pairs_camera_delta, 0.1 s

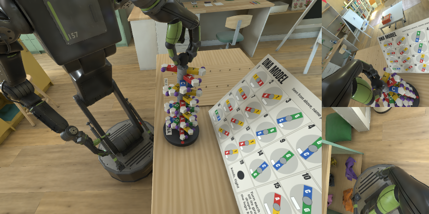R -314 224 886, 73 -9 67, 2 99 11, 96, tips 15 -12 123, 21 106 124, 4 106 125, -13 107 122, -28 104 102. L 53 -123 372, 8 70 71, -82 45 -35, 19, tips 16 -32 123, 24 -66 125, 6 -66 124, -10 -41 60, -21 -40 54. Base. Camera 1307, -8 -70 -71

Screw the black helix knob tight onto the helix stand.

R: position x=+0 y=+0 z=+0 rotation rx=-0.1 ry=-0.1 rz=+0.1 | L: position x=-1 y=-2 z=+0 rotation rx=+2.0 ry=+17.1 rz=+17.5 grip=-15 thumb thumb_x=+1 thumb_y=-17 thumb_z=-6 index index_x=-1 index_y=+9 index_z=-3 middle middle_x=+0 middle_y=+9 middle_z=-4 ring ring_x=+0 ring_y=-1 ring_z=-3 little little_x=+0 little_y=-1 little_z=-1 | base forward=+0 left=+0 turn_left=+0.0
